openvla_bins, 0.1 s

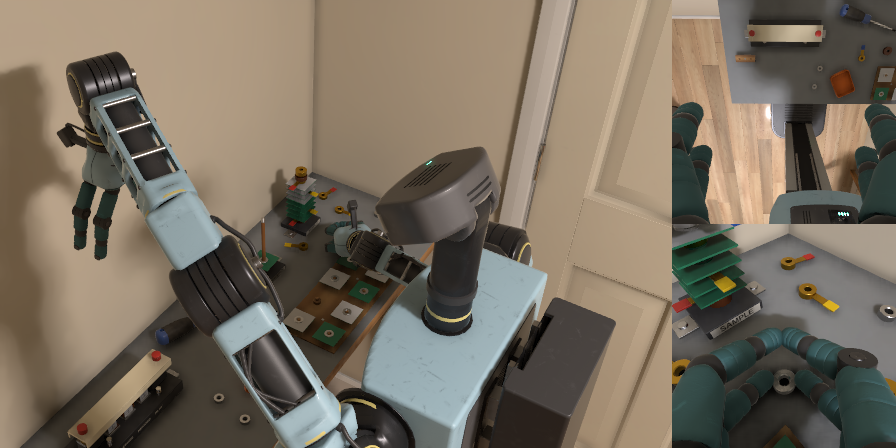R 13 21 1964, -27 -16 95, 96 -16 25, 0, tips 19 -8 131, 19 5 131, -19 16 130, -19 -16 131. L -300 -6 1222, -3 77 64, 51 -54 67, 112, tips 19 66 131, 19 -66 131, -19 -66 131, -19 66 131. Base. Camera 1302, 3 -77 -64

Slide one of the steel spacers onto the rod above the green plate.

128 128 128 128 128 128 0 128 128 128 128 127 128 128 128 128 128 128 128 128 128 128 128 128 128 255 128 128 128 128 128 128 128 128 128 128 128 128 128 128 128
